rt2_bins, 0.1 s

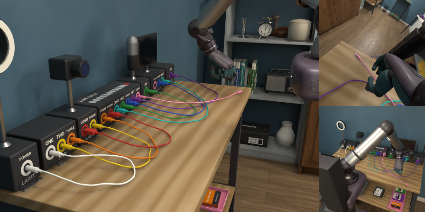R 406 -314 865, 9 -18 -98, -100 -2 -9, 10, tips 18 29 107, 17 65 108, 7 44 74, -10 40 66, -21 39 59. Base. Camera 184 998 1196, 33 -89 -32, -94 -35 0

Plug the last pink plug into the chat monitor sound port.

0 119 118 123 129 131 112 228 128 128 128 128 128 128 128 128 128 128 128 128 128 128 128 128 128 128
